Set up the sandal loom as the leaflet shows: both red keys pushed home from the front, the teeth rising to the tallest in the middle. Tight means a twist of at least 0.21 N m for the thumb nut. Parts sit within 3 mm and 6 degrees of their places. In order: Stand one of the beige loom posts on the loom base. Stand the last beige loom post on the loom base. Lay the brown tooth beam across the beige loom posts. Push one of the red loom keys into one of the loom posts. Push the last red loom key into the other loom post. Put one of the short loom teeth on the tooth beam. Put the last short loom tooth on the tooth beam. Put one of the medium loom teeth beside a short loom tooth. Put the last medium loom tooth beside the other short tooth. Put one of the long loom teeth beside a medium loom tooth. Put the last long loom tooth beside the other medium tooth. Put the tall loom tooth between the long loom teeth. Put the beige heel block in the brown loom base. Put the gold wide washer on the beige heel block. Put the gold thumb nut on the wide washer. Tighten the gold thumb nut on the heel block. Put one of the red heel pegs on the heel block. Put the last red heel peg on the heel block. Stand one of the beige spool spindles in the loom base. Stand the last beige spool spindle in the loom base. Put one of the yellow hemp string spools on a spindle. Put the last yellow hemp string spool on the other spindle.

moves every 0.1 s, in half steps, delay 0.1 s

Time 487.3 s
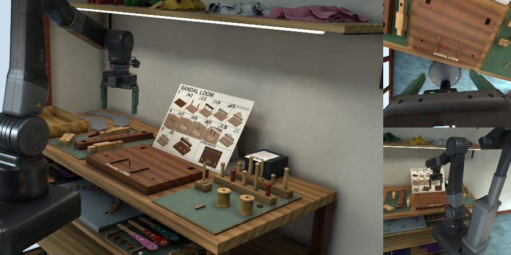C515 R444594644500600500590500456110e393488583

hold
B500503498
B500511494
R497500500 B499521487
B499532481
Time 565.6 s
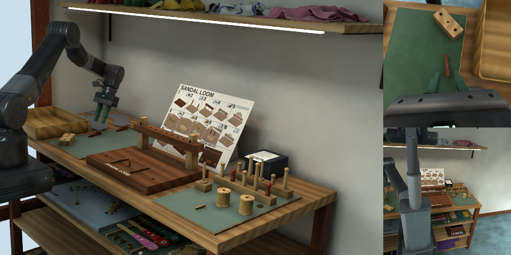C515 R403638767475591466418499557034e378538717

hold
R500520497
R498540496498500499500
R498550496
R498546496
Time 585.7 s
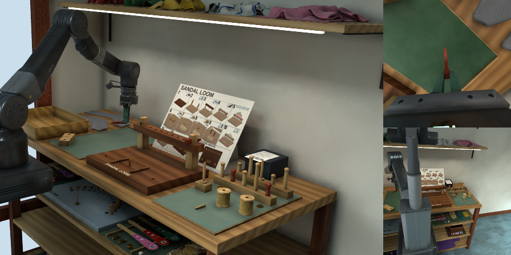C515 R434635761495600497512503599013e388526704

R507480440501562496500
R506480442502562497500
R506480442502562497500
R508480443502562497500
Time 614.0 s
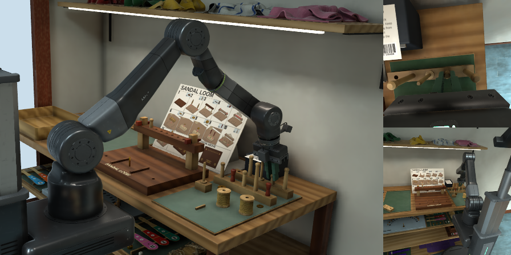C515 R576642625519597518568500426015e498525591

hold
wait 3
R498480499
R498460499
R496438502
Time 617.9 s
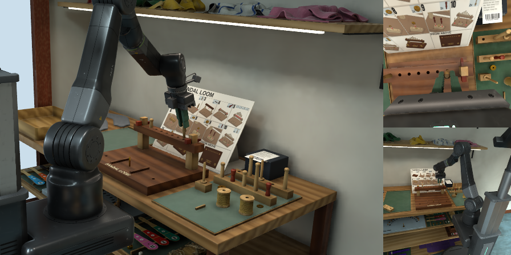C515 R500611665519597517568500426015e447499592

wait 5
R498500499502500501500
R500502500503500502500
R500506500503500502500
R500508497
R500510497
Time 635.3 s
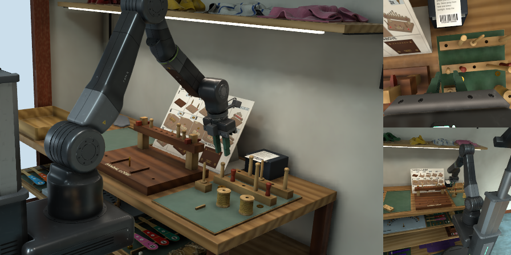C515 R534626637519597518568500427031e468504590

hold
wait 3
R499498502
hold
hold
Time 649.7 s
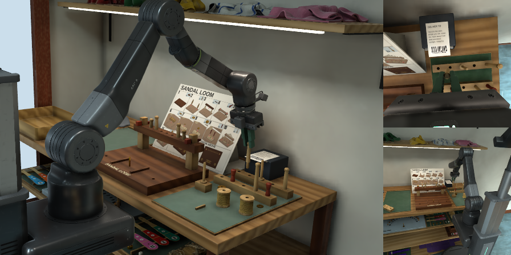C515 R554617647519597518568500427015e475509593

R415450544
R414456545
R412460547
R411464549
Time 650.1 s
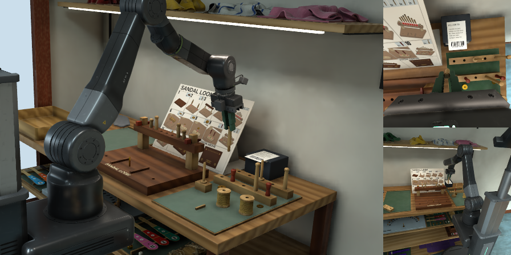C515 R538607655519597517568500427015e466505592

R408468549
R408472549
R407476551
R407480551
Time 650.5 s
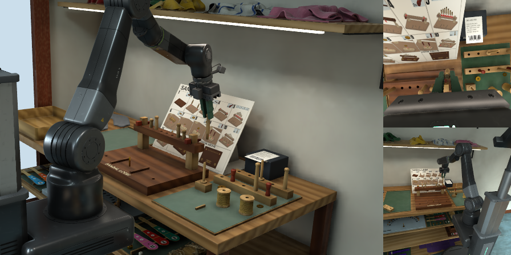C515 R518601666519597517568500427015e455501593

R406484549
R406490549502500501500
R407494551
R410498547
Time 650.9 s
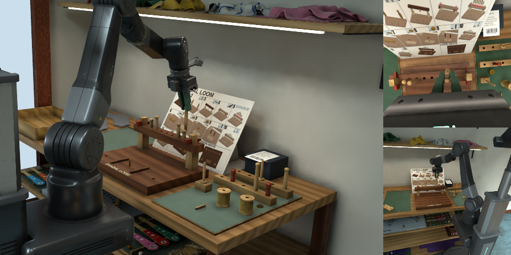C515 R498597677519597517568500427015e446500595

R415502544
R436506532
R459510522
R477512510
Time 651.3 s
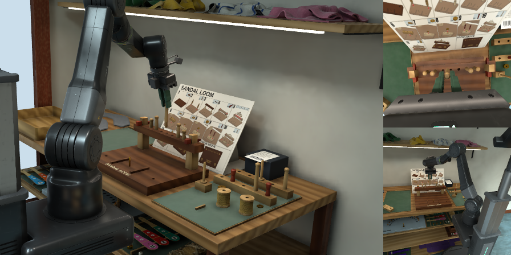C515 R481598686519597517568500427015e439501599

R488512503
R496506499
hold
hold
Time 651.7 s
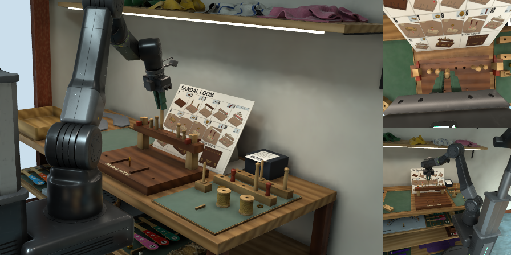C515 R478601688519597518568500427015e438502601

hold
hold
R501498496
R502498494
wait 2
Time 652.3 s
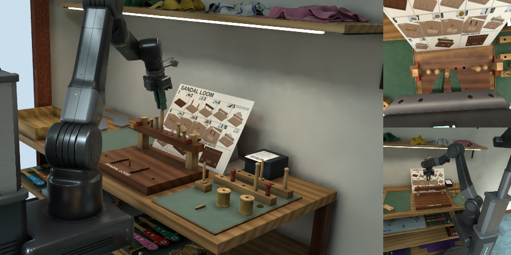C515 R478601688519597518568500427015e438502600

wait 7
R501500498
R500504500
R498506499
R500508497
R501508496
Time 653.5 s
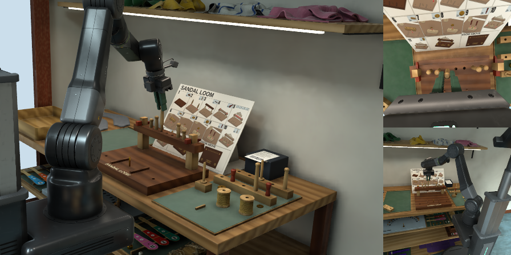C515 R478602688519597518568500427015e438503601

R500510497
R500510497
R500510497
R500508497
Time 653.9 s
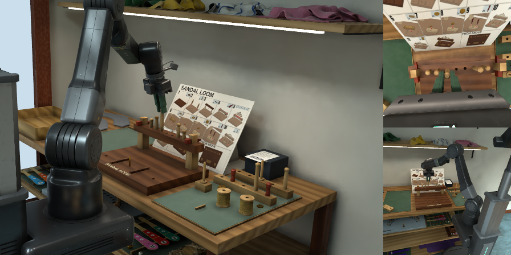C515 R478604688519597518568500427015e439503602

R500508497
R500508497
R500510497
R500510497
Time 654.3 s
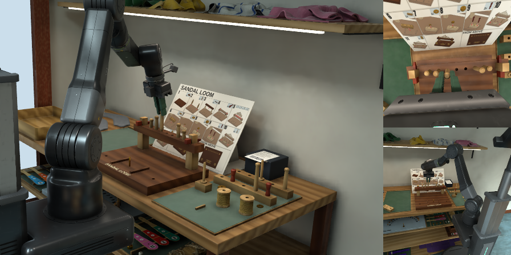C515 R478607688519597518568500427015e439504603

R501508496
R501508496
R500506497
hold
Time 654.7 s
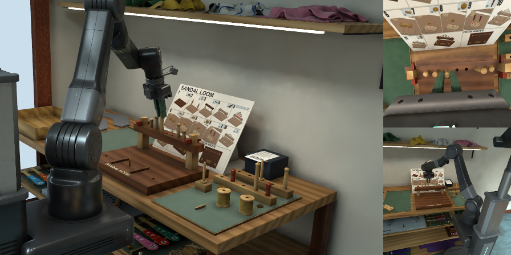C515 R478608688519597518568500427015e439504604

hold
R501498498
hold
hold
hold
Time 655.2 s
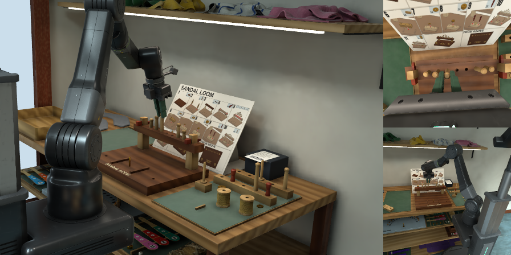C515 R478608689519597518568500427015e439505604

R500498497501500498510
hold
hold
hold
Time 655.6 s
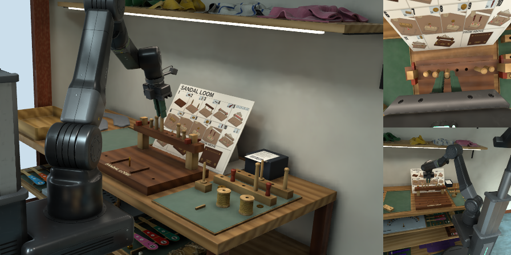C515 R478608688519597518568500427015e439504604

hold
R499488494
R496468492
R503450482
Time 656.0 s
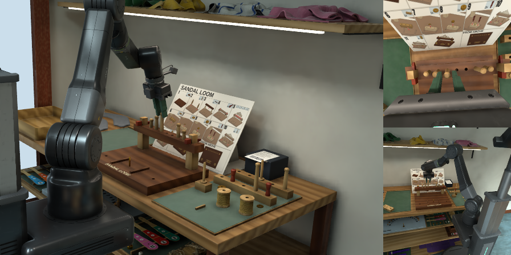C515 R478607688519596518568500427025e439504603

R514438471499500502506
R541446456
R566468445
R585494436
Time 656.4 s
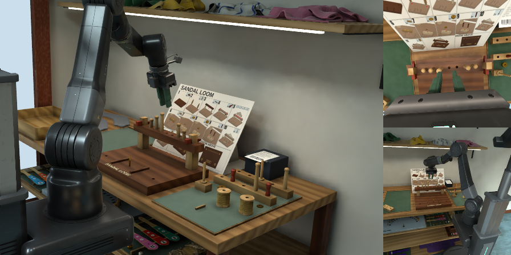C515 R484596681519597518568500427025e439500596

R591510435
R592518437
R591522438
R589524437
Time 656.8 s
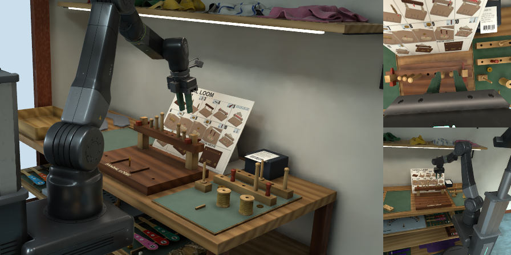C515 R506599667518597518568501427031e449498590

R589524437
R591524438
R591524438
R591524438
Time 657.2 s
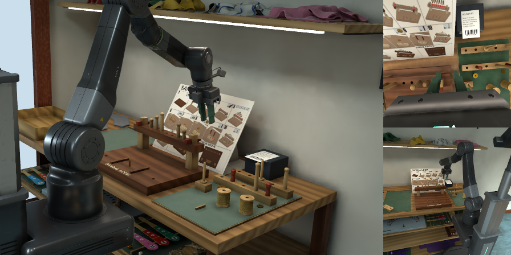C515 R523604656518597518568501427031e456499589

R588524439
R588524439
R588524439
R590524440
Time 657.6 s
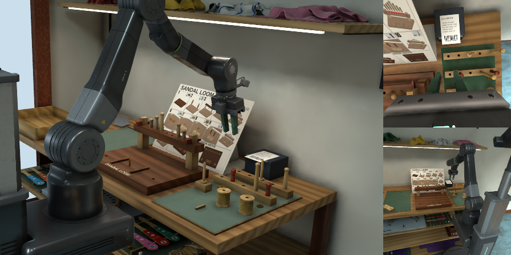C515 R542610643518597518568501427031e466503588

R590524440
R590524440
R589524437
R588524439
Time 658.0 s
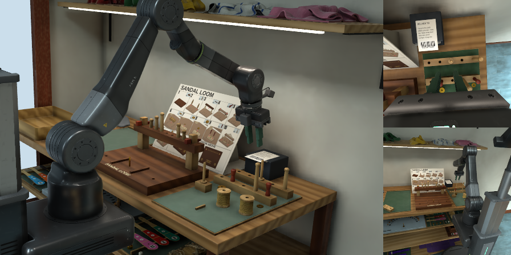C515 R562615630518597518568501427031e479508586

R587524440
R576520449
R559514462
R540508473
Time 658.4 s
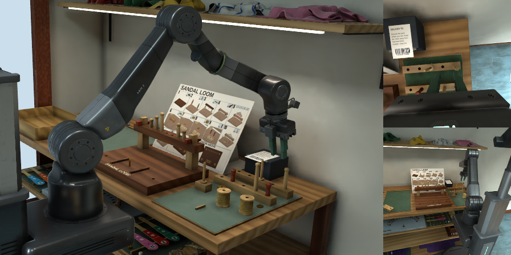C515 R580620619518597518568501427031e492516583

R524506481
R513502490
hold
hold
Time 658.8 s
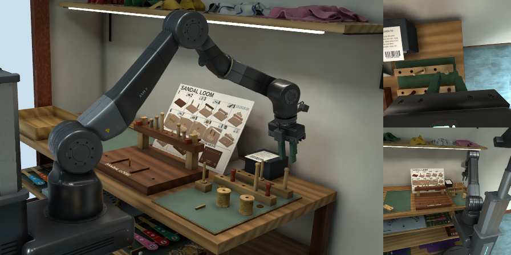C515 R585622616518597518568500427031e497519582

R497498500
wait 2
R496500502
hold
R496498502
hold
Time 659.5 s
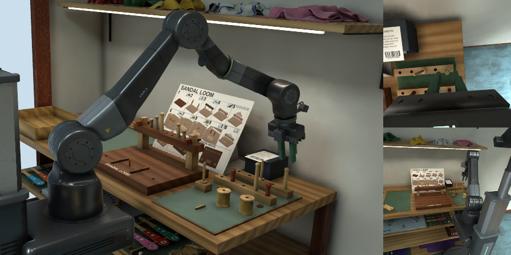C515 R585622616518597518568500427031e497519582

hold
R498516499500502500500
R498534499
R497540500
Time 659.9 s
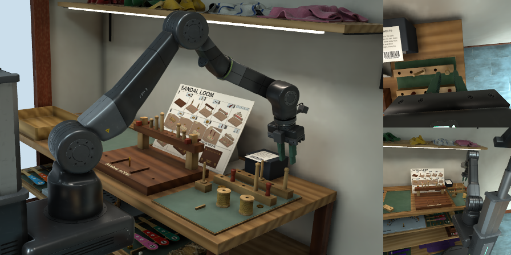C515 R585624616518597517568500426031e497519582

R497534500501500498500
R497524500
R498514499
R498508499
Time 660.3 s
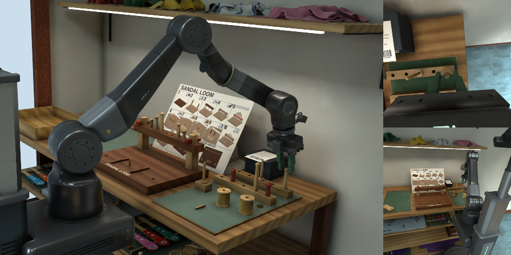C515 R585631616519597518567500426031e500522584

R498506499500500500470
R497504500
hold
hold
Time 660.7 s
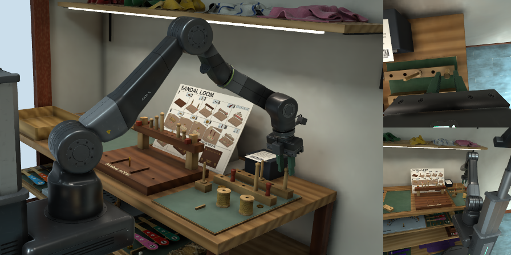C515 R585633616519597518568500426031e500523584

hold
hold
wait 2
R498480499
R496460499
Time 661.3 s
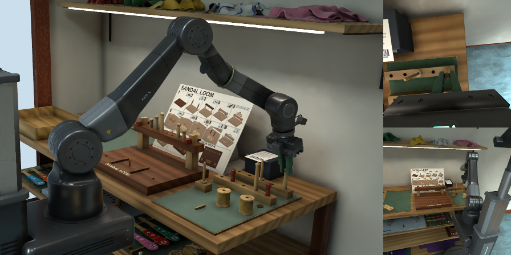C515 R585632616519597518568500426015e500523584

R489444502
R476440505
R446446509
R415454514
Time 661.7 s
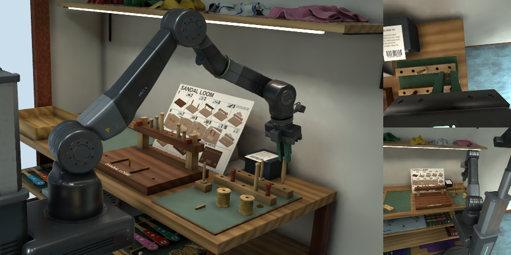C515 R582621617519597518567500426015e496518582

R397462521
R392472521
R392480521
R393482520
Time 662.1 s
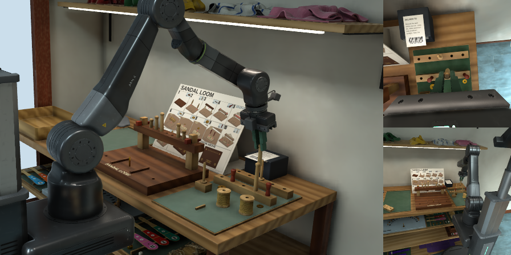C515 R560614621519596518567500426015e480506580

R390482520
R390482520
R393482520
R393482520
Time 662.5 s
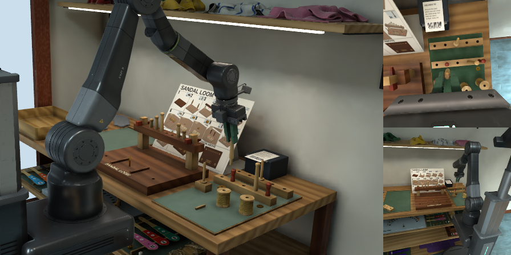C515 R537611625519597518567500426015e464498578

R392482521
R390482520
R392482524
R396482532
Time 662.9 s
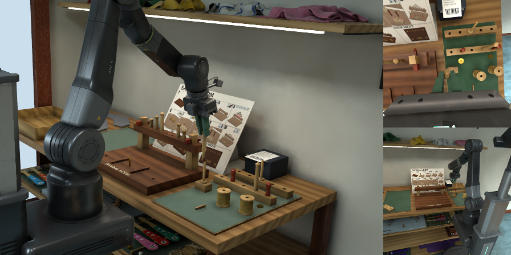C515 R514607630519596518567500426015e450493573

R402482544
R410480557
R425480574
R443480587
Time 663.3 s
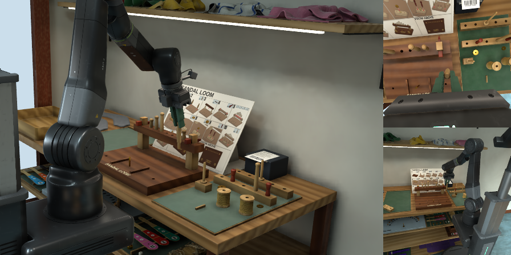C515 R494603640520596517567500426015e440490570

R466482599
R485482606
R501486606
R510492597
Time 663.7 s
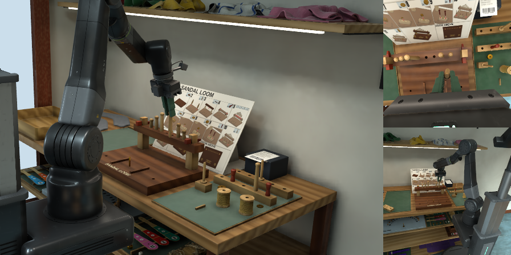C515 R487599662519597517567500426015e439493580

R511498576
R507504550
R502508527
R502510511
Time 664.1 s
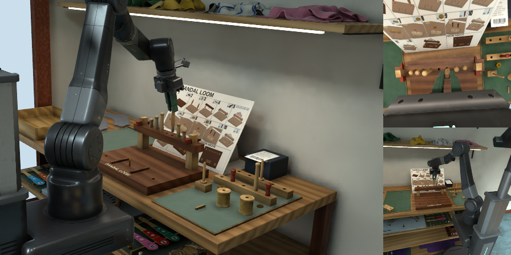C515 R489599677519597517567500426015e442498592

R500506503
hold
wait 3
R501498496
R502498494
